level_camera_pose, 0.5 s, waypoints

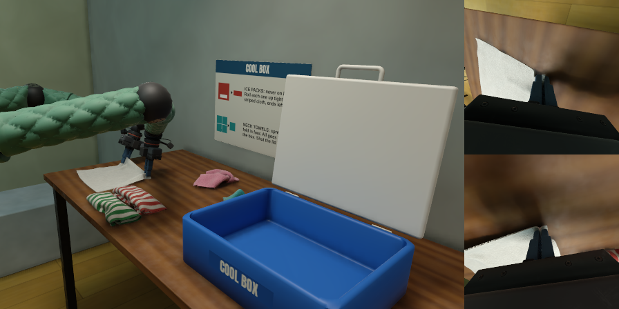R -354 501 1438, -15 98 -13, 66 0 -75, 3. L -506 503 1610, -33 90 -29, 68 44 59, 3. Camera 525, 1 27 96, 100 -3 0
R412625610485598487566500425003 L374626652467590471568544559003

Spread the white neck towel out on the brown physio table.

R412625609486598487566500425024 L374625653467590471568544559019
